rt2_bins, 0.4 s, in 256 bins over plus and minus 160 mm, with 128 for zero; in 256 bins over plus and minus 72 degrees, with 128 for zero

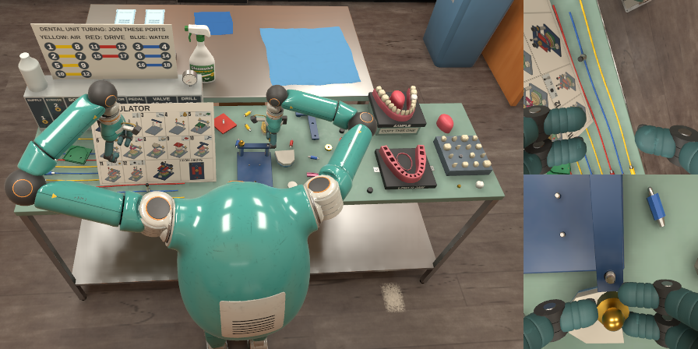R 449 -177 97, 0 0 -100, 99 -12 0, 13, tips 0 -17 129, 12 13 131, -12 14 131. L 289 331 310, 0 0 -100, -91 41 0, 32, tips 0 25 129, 12 -24 130, -12 -24 130. Base. Camera -617 119 1387, 57 -15 -81, -17 -98 6

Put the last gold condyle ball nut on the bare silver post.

0 128 135 120 128 128 193 255 128 128 128 128 128 128 128 128 128 128 128 128 128 128 128 191 128 128 128 128 128 128 128 128 128 128 128 128
